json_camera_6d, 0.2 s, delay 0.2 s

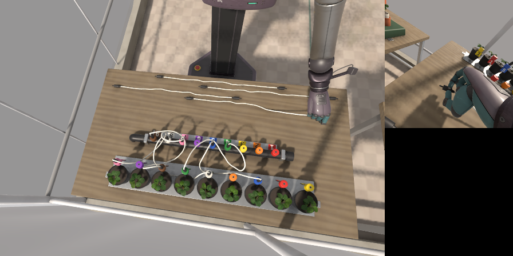R 512 -45 902, 27 40 88, -3 91 -41, 1, tips 18 36 105, 19 57 107, 6 46 61, -10 44 55, -22 43 50. Base. Camera 909, -7 -31 -95
{"arm": {"position": [0.512, -0.045, 0.902], "rotation": [0.963, -0.083, -0.258, -0.030, 0.913, -0.407], "gripper": 0.001, "thumb": [0.018, 0.036, 0.105], "index": [0.019, 0.057, 0.107], "middle": [0.006, 0.046, 0.061], "ring": [-0.010, 0.044, 0.055], "little": [-0.022, 0.043, 0.050]}, "base": [0.000, 0.000, 0.000]}

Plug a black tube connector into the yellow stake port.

{"arm": {"position": [0.475, 0.026, 0.836], "rotation": [0.970, -0.134, 0.205, 0.226, 0.811, -0.539], "gripper": 0.000, "thumb": [0.020, 0.055, 0.093], "index": [0.023, 0.038, 0.094], "middle": [0.006, 0.045, 0.062], "ring": [-0.010, 0.043, 0.055], "little": [-0.022, 0.043, 0.050]}, "base": [0.000, 0.000, 0.000]}
